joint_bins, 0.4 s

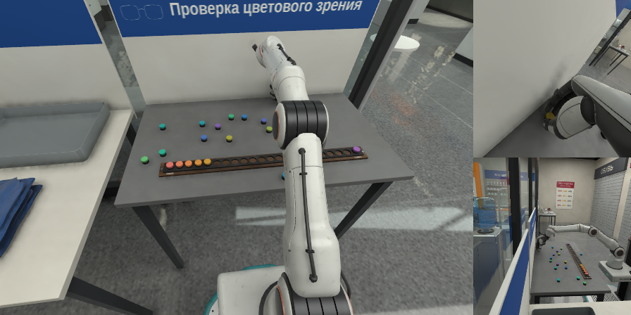R joints 5 49 48 -51 69 61, 888 -151 36, 22 9 -97, 36 -93 0, 15, tips 22 48 177, 34 82 178, 9 85 179, -14 59 81, -31 59 74. Torso joints 318. Base. Camera 22 147 564, 67 -8 -74, -11 -99 0

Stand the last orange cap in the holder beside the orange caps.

135 105 149 156 105 87 1 128 128 128 128 127 128 128 127 127 128 128 128 128 128 128 128 128 128 128
